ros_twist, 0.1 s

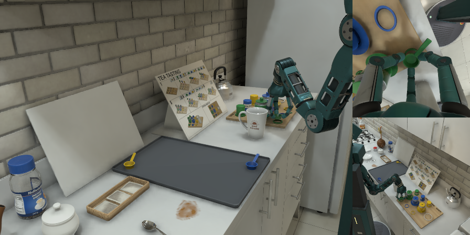R 77 -392 53, -1 -1 -100, 38 93 -1, 33, tips 0 -25 152, 22 13 152, -22 12 152. Base. Camera 899 746 539, -27 -90 -34, -95 30 -5

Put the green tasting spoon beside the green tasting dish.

twist: {linear: {x: -0.005, y: 0.000, z: -0.009}, angular: {x: -0.01, y: 0.10, z: 0.00}}
gripper: {position: 0.019}
thumb: {thumb_x: 0.000, thumb_y: 0.000, thumb_z: 0.000}
index: {index_x: 0.000, index_y: 0.000, index_z: 0.000}
middle: {middle_x: 0.000, middle_y: 0.000, middle_z: 0.000}
cmd_vel: {linear: {x: 0.000, y: 0.000}, angular: {z: 0.00}}
